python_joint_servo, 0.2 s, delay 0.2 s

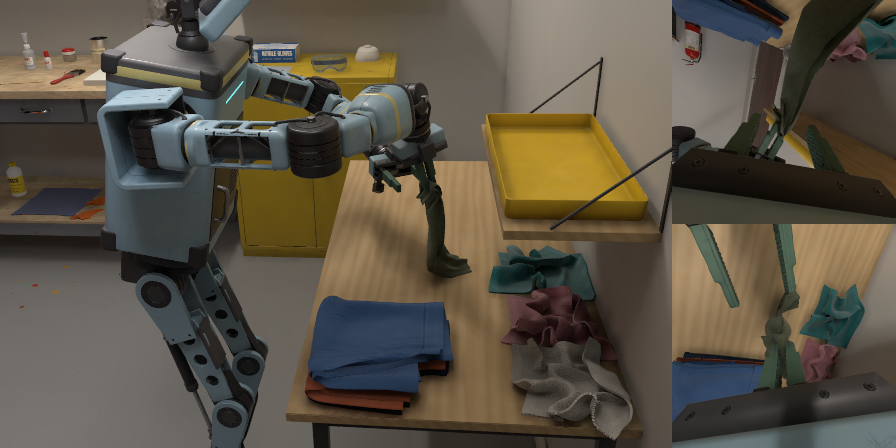R joints 104 20 -90 83 84 -79 -54, 552 -48 1071, 23 13 -96, 85 45 27, 8. L joints 72 43 -84 104 121 0 125, 513 21 1038, 47 -87 -14, 88 47 0, 63. Torso joints 504. Base. Camera 518 -1549 1717, -11 89 -45, 99 10 -4
right.servo_j([1.812, 0.343, -1.571, 1.450, 1.461, -1.376, -0.940])
right.gripper.move(0.008)
left.servo_j([1.252, 0.749, -1.463, 1.820, 2.116, 0.006, 2.181])
left.gripper.move(0.063)
torso.move(0.504)
base.move(0.000, 0.000, 0.000)

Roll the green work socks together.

right.servo_j([1.812, 0.333, -1.571, 1.457, 1.457, -1.378, -0.924])
right.gripper.move(0.007)
left.servo_j([1.249, 0.749, -1.459, 1.819, 2.114, 0.003, 2.178])
